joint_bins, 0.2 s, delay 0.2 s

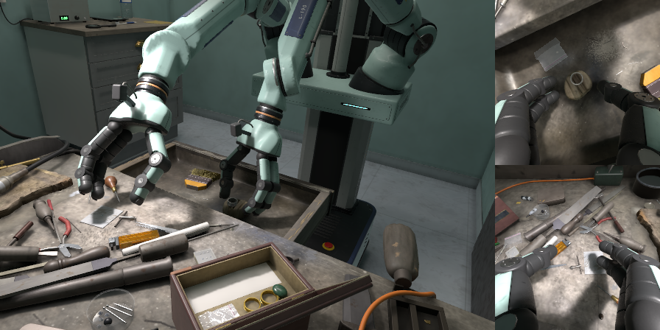R joints -22 79 -44 46 53 27 50, 974 -62 140, 71 20 -68, 14 -98 -14, 73, tips 0 -48 177, 15 47 178, -15 47 178. L joints -35 64 -32 92 26 11 61, 735 40 36, 44 -7 -90, -31 -95 -8, 70, tips 0 47 177, 15 -45 178, -15 -45 178. Torso joints 449. Camera 1310 371 453, -78 -43 -45, -51 86 6

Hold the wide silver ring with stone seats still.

128 128 128 128 128 128 128 122 128 128 128 128 128 128 128 128 128 125 125 124 128 126 133 128 118 128 128 128 128 128 128 128 128 128 128
